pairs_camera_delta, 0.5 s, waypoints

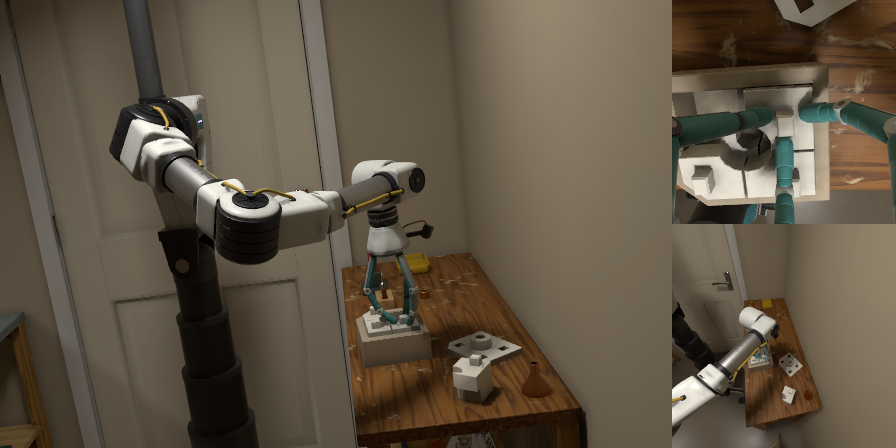R 135 191 1510, 19 95 25, -48 31 -82, 24, tips 0 -18 199, 19 10 199, -13 8 198. Base. Camera 633, -12 -96 -23

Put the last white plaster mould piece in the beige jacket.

position x=+8 y=-43 z=-37 rotation rx=-2.3 ry=-2.1 rz=-4.4 grip=+13 thumb thumb_x=+0 thumb_y=-7 thumb_z=+0 index index_x=+3 index_y=+3 index_z=+0 middle middle_x=-8 middle_y=+5 middle_z=+2 | base forward=+0 left=+0 turn_left=+0.0
